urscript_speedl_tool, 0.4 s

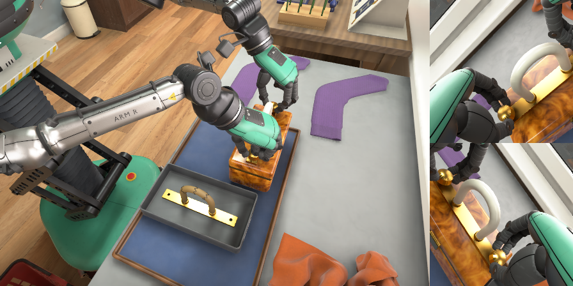R 68 423 319, 0 100 1, 100 0 7, 17, tips 14 31 123, 24 62 124, 6 63 125, -10 40 59, -21 40 54. L 128 423 462, 0 100 1, -86 0 51, 17, tips 16 -31 124, 24 -63 125, 6 -63 124, -10 -40 60, -21 -40 54. Camera 1270, -2 78 63, 100 3 0

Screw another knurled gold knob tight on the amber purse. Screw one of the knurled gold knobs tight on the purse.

speedl(in_tool([0.000, -0.001, 0.000, -0.01, 0.00, 1.98]), a=5) # right
rq_move(250) # right
set_thumb([0.001, -0.003, 0.003]) # right
set_index([0.000, 0.000, 0.000]) # right
set_middle([0.001, 0.002, 0.002]) # right
set_ring([0.000, 0.002, -0.002]) # right
set_little([-0.001, 0.003, -0.005]) # right
speedl(in_tool([0.000, -0.002, -0.002, 0.01, 0.00, 1.55]), a=5) # left
rq_move(250) # left
set_thumb([-0.001, 0.005, 0.003]) # left
set_index([-0.001, -0.004, 0.003]) # left
set_middle([0.000, -0.003, 0.000]) # left
set_ring([0.000, 0.000, -0.004]) # left
set_little([-0.002, -0.002, -0.004]) # left
